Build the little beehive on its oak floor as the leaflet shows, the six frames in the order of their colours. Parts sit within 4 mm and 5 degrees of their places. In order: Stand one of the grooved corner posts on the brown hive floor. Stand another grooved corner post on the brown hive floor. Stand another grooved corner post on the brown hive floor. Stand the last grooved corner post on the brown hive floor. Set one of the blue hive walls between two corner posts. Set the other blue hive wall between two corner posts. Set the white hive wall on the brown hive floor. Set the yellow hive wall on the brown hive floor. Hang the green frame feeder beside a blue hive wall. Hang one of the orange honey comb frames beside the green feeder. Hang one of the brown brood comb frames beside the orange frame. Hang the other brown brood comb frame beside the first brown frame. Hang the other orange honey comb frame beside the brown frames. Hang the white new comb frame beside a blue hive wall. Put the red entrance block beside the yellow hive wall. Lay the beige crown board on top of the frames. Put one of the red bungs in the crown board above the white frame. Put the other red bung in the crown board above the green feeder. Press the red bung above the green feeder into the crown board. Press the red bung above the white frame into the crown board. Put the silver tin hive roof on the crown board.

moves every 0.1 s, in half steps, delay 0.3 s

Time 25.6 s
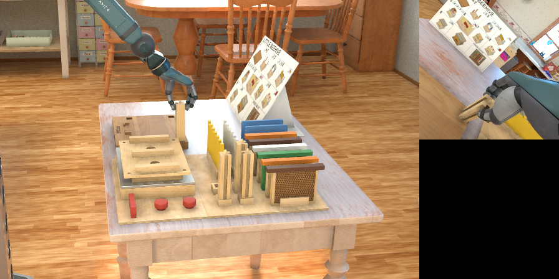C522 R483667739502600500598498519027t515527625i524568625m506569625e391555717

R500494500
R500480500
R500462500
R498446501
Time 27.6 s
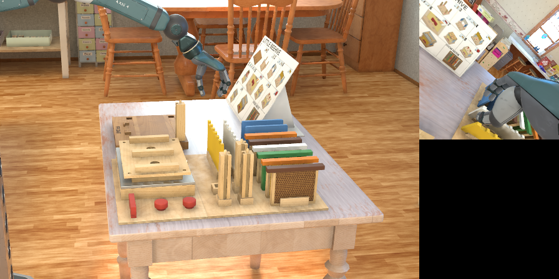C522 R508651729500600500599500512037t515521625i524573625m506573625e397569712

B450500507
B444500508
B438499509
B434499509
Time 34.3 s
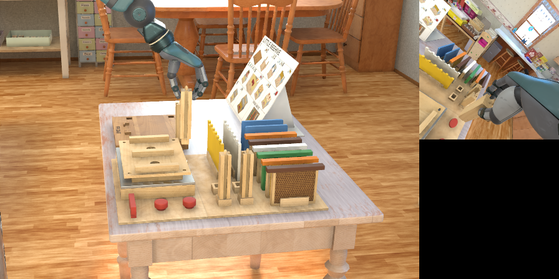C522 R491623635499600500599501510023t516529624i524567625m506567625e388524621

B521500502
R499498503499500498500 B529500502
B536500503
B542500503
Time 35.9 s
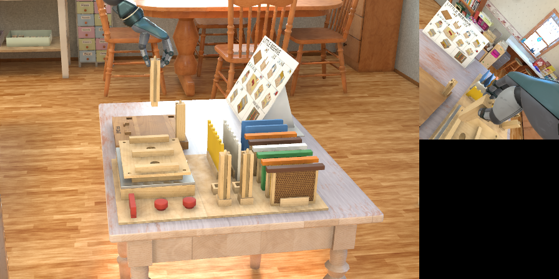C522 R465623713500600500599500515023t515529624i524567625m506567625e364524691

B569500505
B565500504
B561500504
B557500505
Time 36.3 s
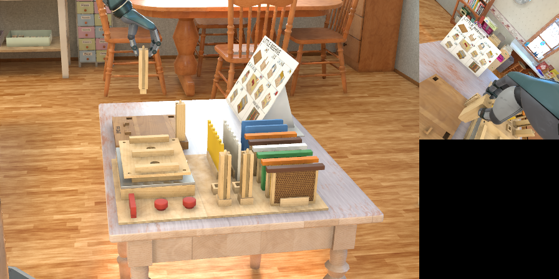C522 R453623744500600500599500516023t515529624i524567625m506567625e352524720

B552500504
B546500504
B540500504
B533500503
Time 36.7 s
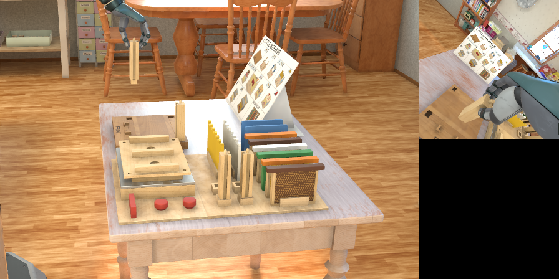C522 R443623769500600500599500517023t515529624i524567625m506567625e342524745

B526500502
B519500501
B512500501
hold
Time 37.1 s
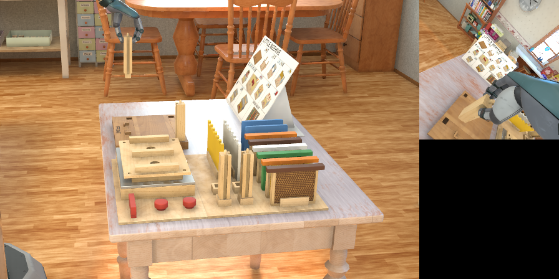C522 R436623786500600500598500518023t515529624i524567625m506567625e336524762

hold
hold
hold
hold
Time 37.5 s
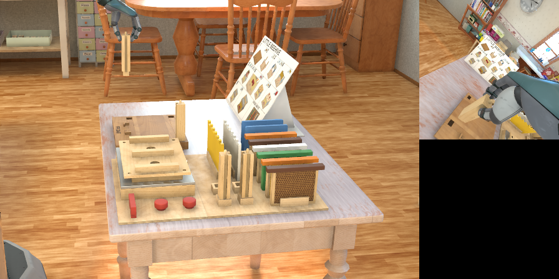C522 R435623790500600500598500518023t515529624i524567625m506567625e333524767

R502544496501500497500
R503588491501502497500
R503610491501502497500
R504608495
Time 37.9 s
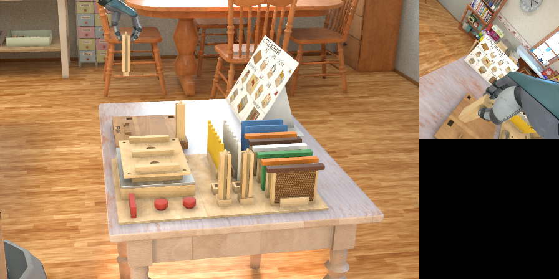C522 R435624790501600500598500518023t515529624i524567625m506567625e333524767

R501598497501500497500
R499588498
R499570498
R500552500
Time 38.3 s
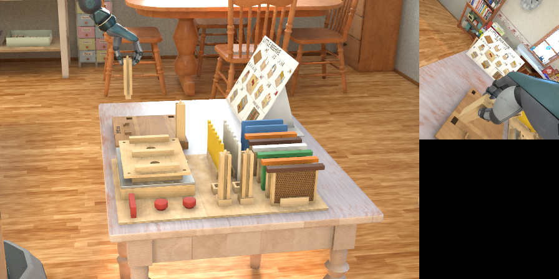C522 R436646788502600500598498517023t515529624i524566625m506567625e343532768

R500528500
hold
hold
R498498501
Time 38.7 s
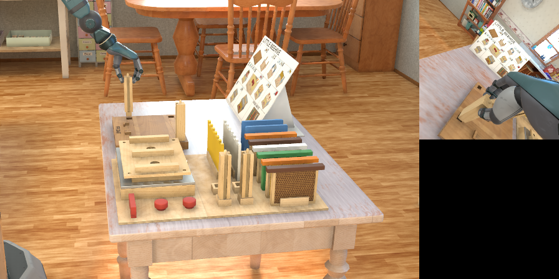C522 R436660788502600500598498517023t515529624i524566625m506567625e350540770

hold
R500504500
R502510499
R502512499499498498500
R503510501
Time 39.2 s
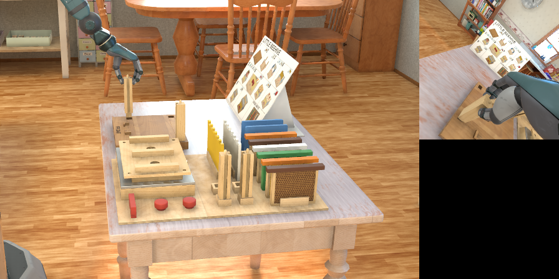C522 R436660788503600500598497517023t515529624i524566625m506567625e351541770

R500510500
R499512498
R499512498
R500512500
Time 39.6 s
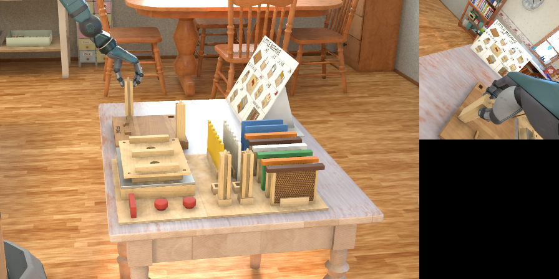C522 R436663788503600500598497518023t515529624i524567625m506567625e352542770

R500510500t502518495i499490497
R500508500
hold
hold
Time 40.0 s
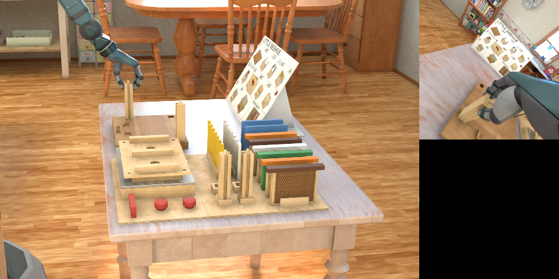C522 R436666788503600500598497518023t515529624i524566625m506567625e353544770

hold
Rt501510498i499495499m500495499
Rt500501500i500500501m500499500
Rt500498500i500502500m500502500
Rt500496500i500504500m500504500
Rt500493499i500507499m500507499
R498500501
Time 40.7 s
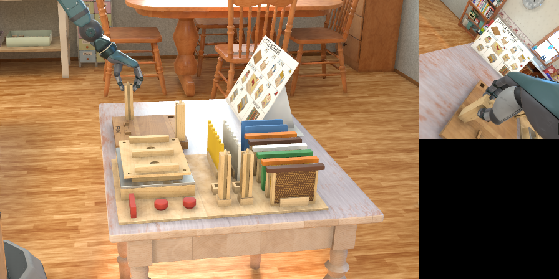C522 R436666788503600500598497518025t515527625i524567626m506567626e354545770

Rt500497500i500503500m500503500
hold
R500490500i500499500m500499500
R500474500
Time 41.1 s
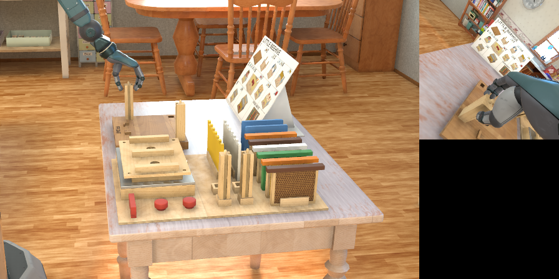C522 R436666788503600500598497518038t515521624i524573625m506573625e354545770

R500454500
R500434500
R519432507
R551448520499498503500
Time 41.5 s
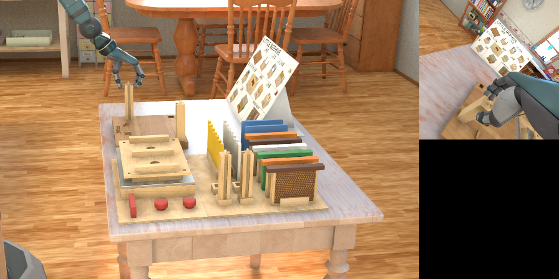C522 R436663788503600500598497518037t515521624i524573625m506573625e353543770

R582472531500498504500
R597492540
R602500544501498502500
R601504547501496502500
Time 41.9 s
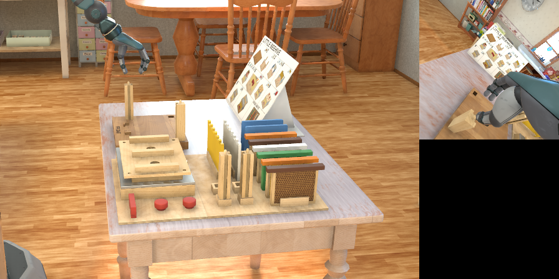C522 R443651791502600500598498519037t515521625i524573625m506573625e349539770

R579504537501498502500
R539504520
hold
hold
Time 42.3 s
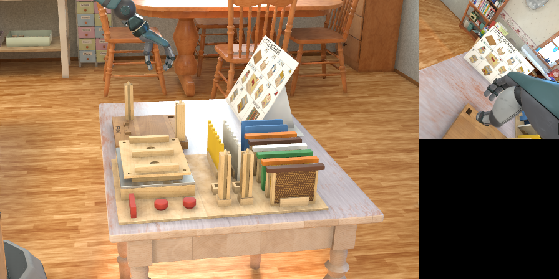C522 R464651800499600500598501521037t515521625i524573625m506573625e359554774

hold
R502500499 B499500501
B494500501
B487500500
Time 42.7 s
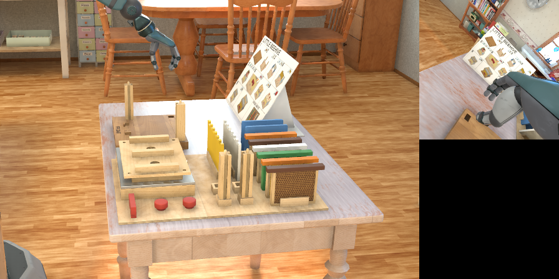C522 R466651801500600500598500520037t515521625i524573625m506573625e361560775

B480500499
B475500499
B468500499
B462500499
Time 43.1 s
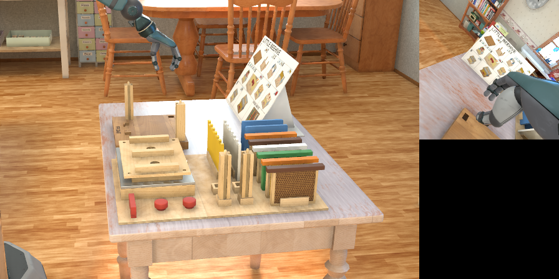C522 R468651798500600500598500521037t515521625i524573625m506573625e362560772

B456500499
B451500499
B446500500
B442500500
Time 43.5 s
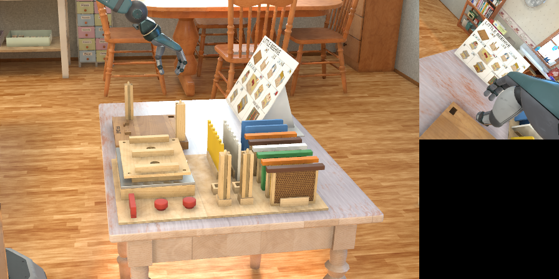C522 R473651785500600500598500520037t515521625i524573625m506573625e367560760

B438500499
B434500499
B431500499
B429500499
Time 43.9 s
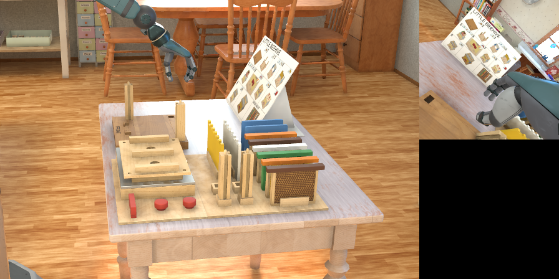C522 R482651763500600500598500520037t515521625i524573625m506573625e376560740

B427500499
B426500499
B425500499
B425500499
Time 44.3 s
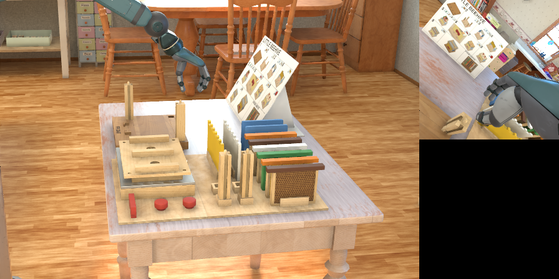C522 R494651735500600500598500520037t515521625i524573625m506573625e387560713

B426500499
B427500499
B429500499
B431500499
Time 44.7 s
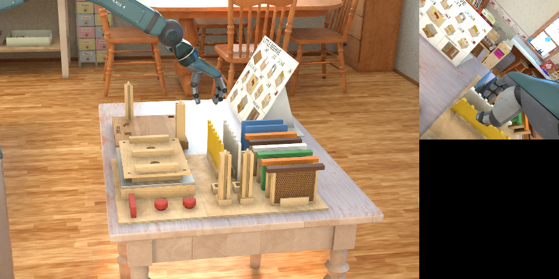C522 R506651705500600500598500520037t515521625i524573625m506573625e399560683

B434500499
B437500499
B442500499
B445500500
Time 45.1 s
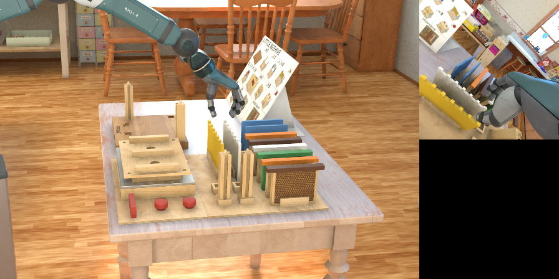C522 R518651677500600500598500519037t515521625i524573625m506573625e411560655

B451500500
B456500500
B462500499
B468500499
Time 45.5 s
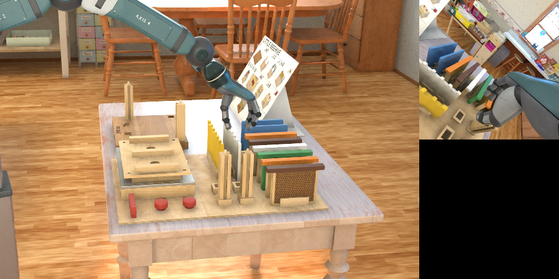C522 R527651654500600500598500519037t515521625i524573625m506573625e421560631

B474500499
B480500500
B487500500
B494500500
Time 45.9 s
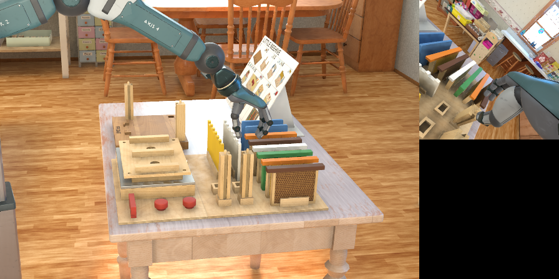C522 R533651639500600500598500519037t515521625i524573625m506573625e427560616

hold
hold
hold
hold
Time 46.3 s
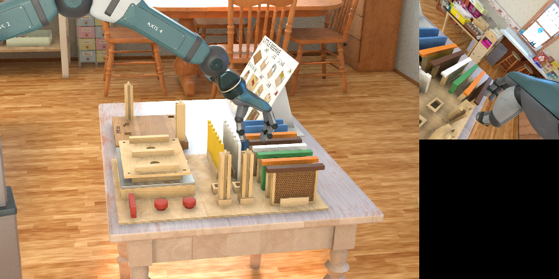C522 R535651635500600500598500519037t515521625i524573625m506573625e429560610

R491526515
R482550528501498502500
R484560527
R491554515500498500500
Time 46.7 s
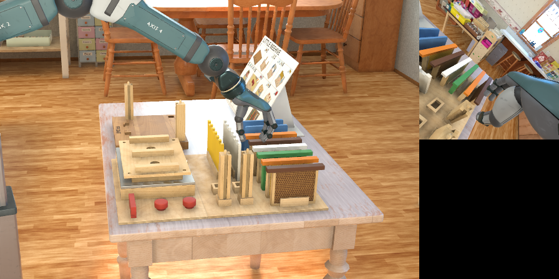C522 R535651635500600500598500519037t515521625i524573625m506573625e429560610

R495544508
R498534504
R500518500
hold
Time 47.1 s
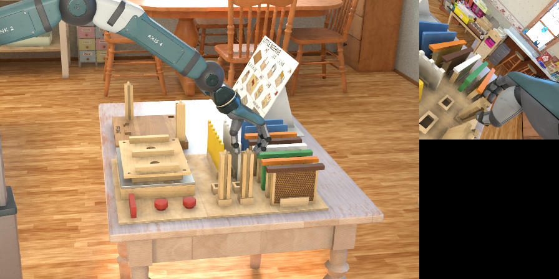C522 R532663640499600501598501521037t515521625i524573625m506573625e431565612

R500500500
hold
Rt500505500i500496500m500495500
hold
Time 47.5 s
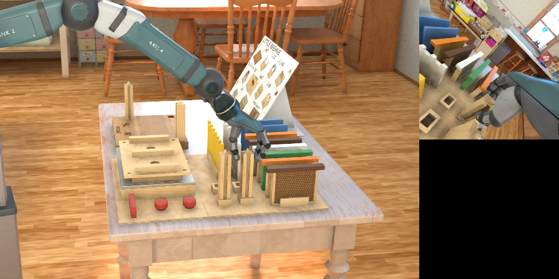C522 R532666640499600501598501521037t515521625i524573625m506573625e431567613

Rt500505500i500496500
Rt500505500i500496500m500495500
Rt500504500i500496500
Rt500505500i500496500m500495500
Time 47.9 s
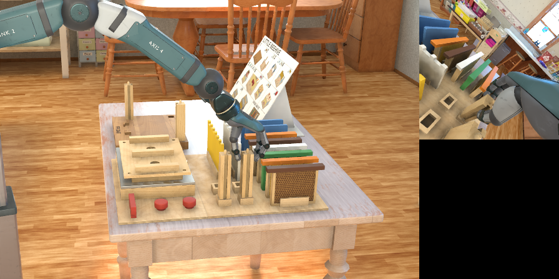C522 R532666640499600501598501521029t515525625i524569625m506569625e431568613

Rt500504499i499499500m500499500
Rt501512497i499496499m500496498
Rt502519494i499493498m500493497
Rt502519493i499491497m499491496
Rt501516495m499491497
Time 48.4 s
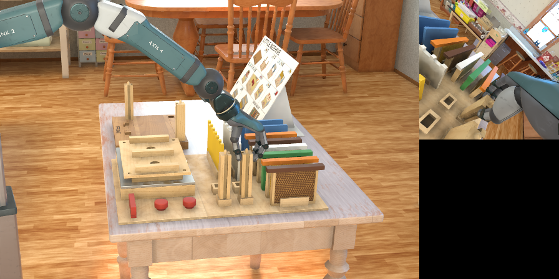C522 R532666640499600501598501521024t515527625i524567625m506565626e431568613

Rt501512497i499492498m499493498
R500496500m500493498
R500478500t501513497
R498456501i499494499
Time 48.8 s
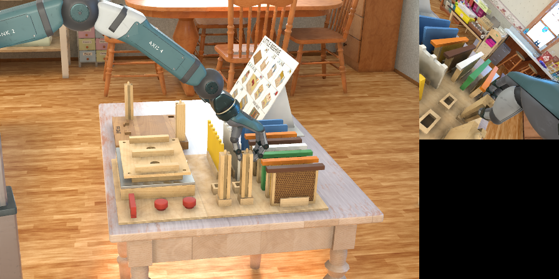C522 R532667640499600501598501521021t515530624i524566625m506565625e431568613

R497436499
R500422500
R500408500
R500400500
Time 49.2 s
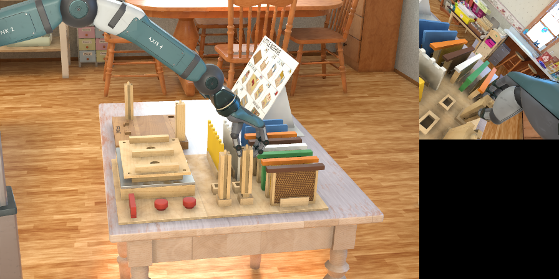C522 R532662640499600501598501521021t515529624i524566625m506565625e431565613

R500396500
R497398502t502516495i499492498m500493497
R485404517501498502500t502518495i499491498m500492497
R469420534501494502500t502520494i499490497m499491496
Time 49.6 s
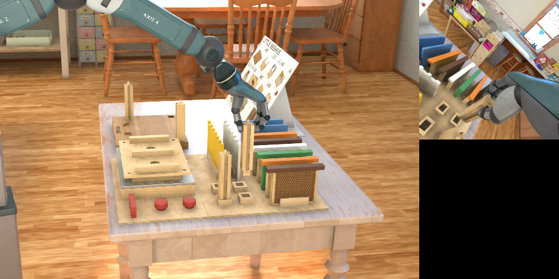C522 R532644640499600501598501521021t515529624i524566625m506565625e426554612

R452450555500490500500t502519494
R436482567500486500500
R428498572498484501500t501513496i499494498m500494498
R423504573500484500500
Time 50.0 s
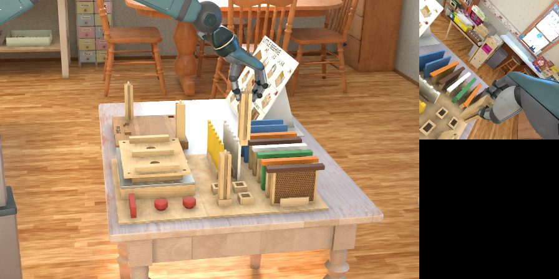C522 R528624643499600501597501523021t515529624i524566626m507565625e420544612

R421504570501486502500t501514496i499493498
R417504567501486502500
R415504564500484500500
R419504559500484500500
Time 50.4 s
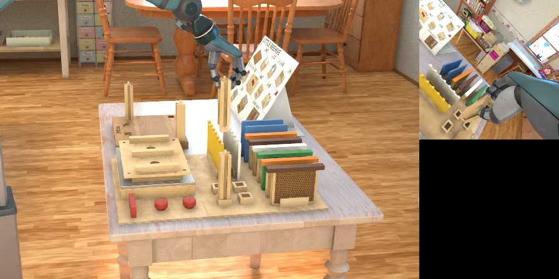C522 R514622658499600501594500533021t515529624i524566625m506565625e412536616

R448502538
Rt502517495i499492498m500492497
Rt501515496i499493498m500493497
Rt501513496
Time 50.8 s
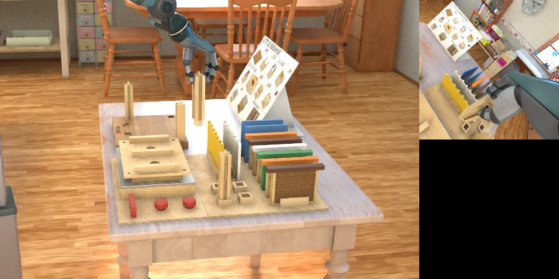C522 R497623671499600501590500543021t515529624i524566625m506565625e403529620

hold
B503500499
B509500497
B517500496
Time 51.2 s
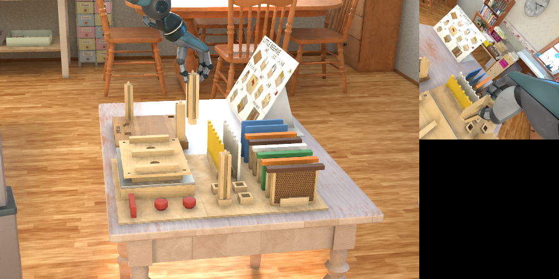C522 R495623672499600501590501544021t515529624i524566625m507565625e402529620

R498500504 B524500494
B531500493
B537500491
B543500489
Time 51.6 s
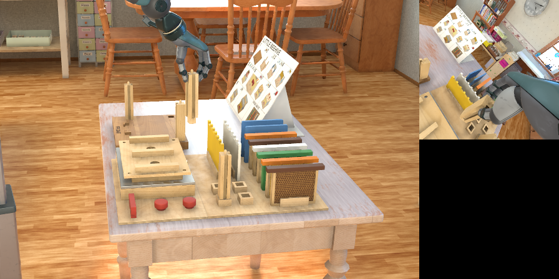C522 R494623675499600501590501544021t515529624i524566625m507564625e401529623

B548499487
B553499486
B558499487
B562499487
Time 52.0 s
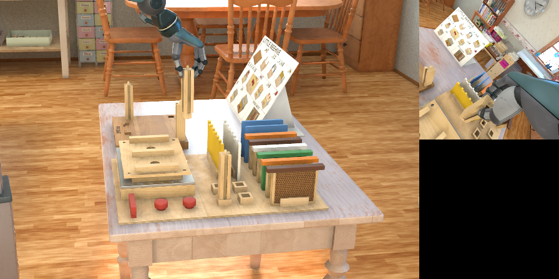C522 R490623686499600501591501541021t515529624i524566625m507564625e396529636

B566499485
B569499484
B571499483
B572499482
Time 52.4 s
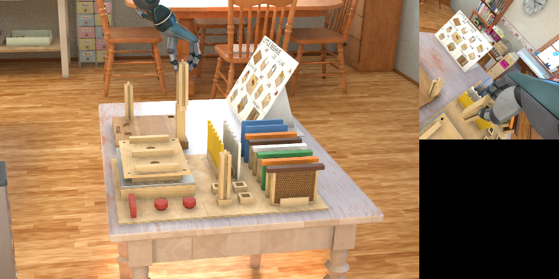C522 R486623702499600501593501537021t515529624i524566625m507564625e390529657

B574499482
B575499482
B575499482
B573499483
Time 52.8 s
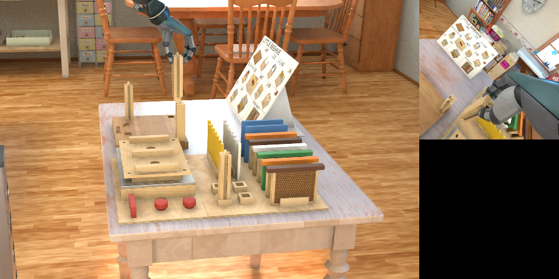C522 R482623724499600501594501533021t515529624i524566625m507564625e383529684

B572499483
B569499483
B566499484
B563499485
